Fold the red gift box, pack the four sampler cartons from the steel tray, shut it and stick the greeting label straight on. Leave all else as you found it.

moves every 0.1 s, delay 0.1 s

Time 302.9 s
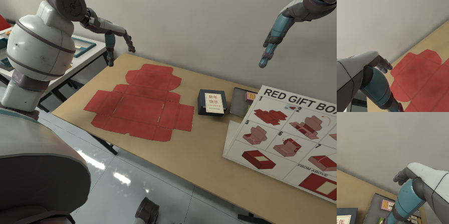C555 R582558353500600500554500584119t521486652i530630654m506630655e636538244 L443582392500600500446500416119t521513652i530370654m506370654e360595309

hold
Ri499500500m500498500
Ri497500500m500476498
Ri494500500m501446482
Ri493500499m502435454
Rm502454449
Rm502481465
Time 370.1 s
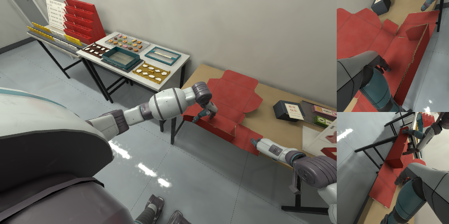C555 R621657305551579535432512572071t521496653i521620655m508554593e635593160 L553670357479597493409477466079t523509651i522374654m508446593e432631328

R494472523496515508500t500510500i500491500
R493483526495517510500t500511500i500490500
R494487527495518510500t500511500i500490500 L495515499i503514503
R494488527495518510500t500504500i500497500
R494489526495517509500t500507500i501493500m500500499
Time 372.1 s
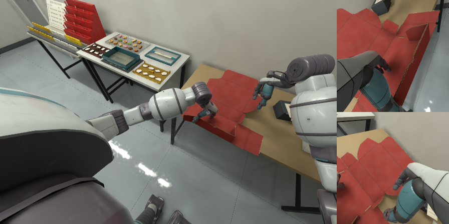C555 R615623360493597476525526593040t522517653i521599655m508554593e619606247 L553670357479597493409478466079t523509651i522375654m508446593e432631328

R527488553
R527489554
R528491554
R529499553
R529509550
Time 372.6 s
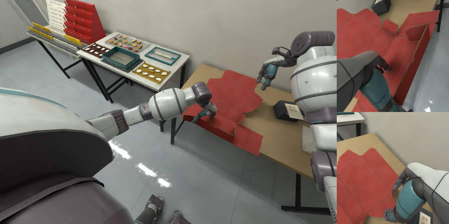C555 R628617384492597475525526593040t522517653i521599655m508554593e615593266 L553670357479598493409478466079t523509651i522375654m508446593e432631328

R524526538
R516538524
R504534503
R494516488
R488498478503498498500e517526469
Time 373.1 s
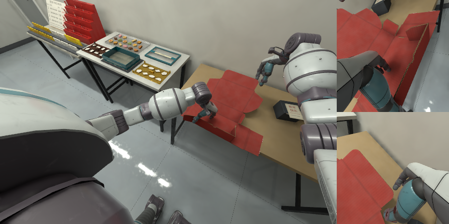C555 R637628399492597475525526593040t522517653i521599655m508554593e608583279 L553670356479598493409478466079t523509651i522375654m508446593e432631327

R486487477503497499500t500499500i500501500
R492476489503497500500t500496500i500505500
R499468500502497500500t500492500i500508500
R501460496501495499500t500490500i500510500
R499459481501492498500t500489500i500511500
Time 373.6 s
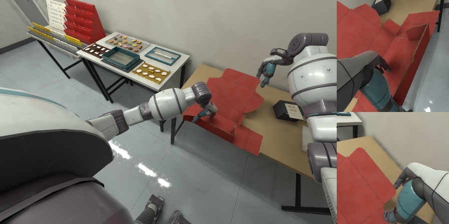C555 R632619392496598480522520595046t522513653i521604655m508554593e614590270 L553670357479597493409478466079t523509651i522375654m508446593e432631328

R496468463502490497500t500489500i500511500
R493482451502488496500t500489500i500510500
R490502446502486495500
R488516446502485495500
R488525446501484495500
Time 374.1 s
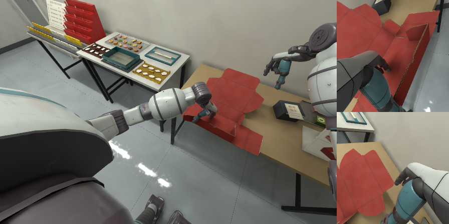C555 R629606373507599485505515599072t521496653i521621655m508554593e623595254 L553670357479598493409478466079t523509651i522375654m508446593e431631328

R489527446501484495500
R489527446501485495500 L495515498
R489528447502485495500
R489529447502484495500
R490531448502484494500
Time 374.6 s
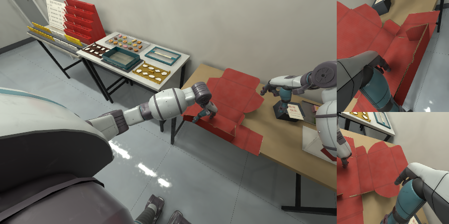C555 R622619343522597495478510597073t521495653i521621655m508554593e630608216 L553670357479598493409478466079t523509651i522375654m508446593e432631328

R491534452503484493500
R493538458504484491500
R495540464505484490500
R496541467505484489500
R497541469506484489500
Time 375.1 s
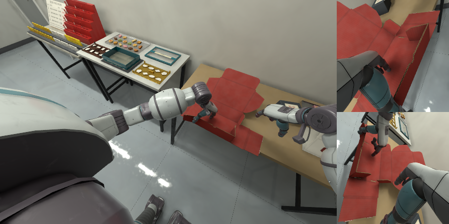C555 R619636322537592510453509588073t522495653i521621655m508554593e631609185 L553670357479598493409478466079t523509651i522375654m508446593e432631328

R497538471506485489500
R498524482504490493500
R500510494
hold
hold
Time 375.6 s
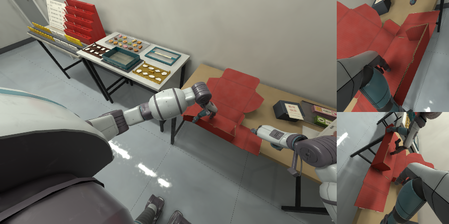C555 R618648313546586524440510579073t522495653i521621655m508554593e630606171 L553670357479598493409478466079t523509651i522374653m508446593e432631328

hold
hold
hold
hold
hold
hold
hold
hold
hold
hold
hold
Li502513503
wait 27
Li503513503
hold
hold
hold
hold
hold
hold
hold
hold
hold
hold
hold
hold
hold
Lt500499500
hold
hold
hold
hold
hold
hold
hold
hold
hold
hold
hold
hold
hold
hold
hold
hold
hold
Li502513503
hold
hold
hold
hold
hold
hold
hold
hold
hold
hold
hold
hold
hold
hold
hold
hold
hold
hold
R504518487503495495500
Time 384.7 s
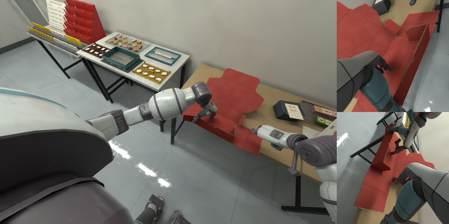C555 R618648313545586523440510579073t522495653i521621655m508554593e630606171 L553670357479598493409478466078t523509651i522375654m508446593e432631328

R505534471506491489500e499482457
R500540457507494486500e500475447
R492532454508500486500e499474453
R485530456507505487500e493484460 Li503513503
R482529460507508488500e486497468
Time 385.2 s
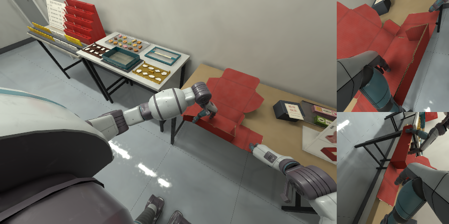C555 R616663294561571534440515578073t522495653i521621655m508554593e629597150 L553670357479598493409478466078t523509651i521375654m508446593e431631328

R486535473505508489500
R495544490504506491500
R505538509502503494500
R514521521
R515496523
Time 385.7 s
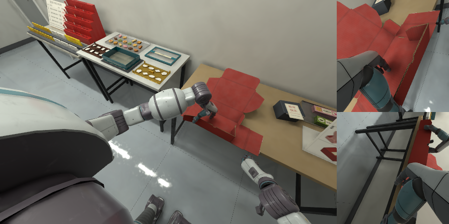C555 R616679291573560532449517584073t522495653i521621655m508554593e618609147 L553670357479598493409478466078t523509651i522374654m508446593e432631328

R511479515t500501500i500501500
R504468508501499503500t500503500i500498500
R501465507502498505500t500505501i500496501m500500499
R500469508503497507500t500513502i499487502m500500496
R499473510503496508500t500525501i500476501
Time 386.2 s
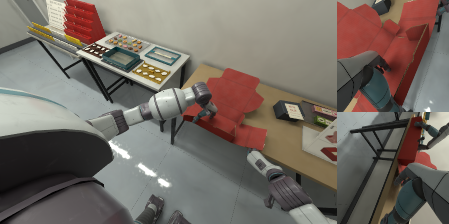C555 R617665295568564536445512583063t522501654i523615656m508555591e626601149 L553670357479598493409478466078t524509651i522374654m508446593e432631328

R498478511502495511500t500523501i500479501m500500496
R496481514502494514500t501524498i501478498m500500496
R496484516501493516500t501515497i501486496m500500496
R497485518500492516500t499497499i497505498m500500506
R498487518499491516500t499494500i497508499m500500507
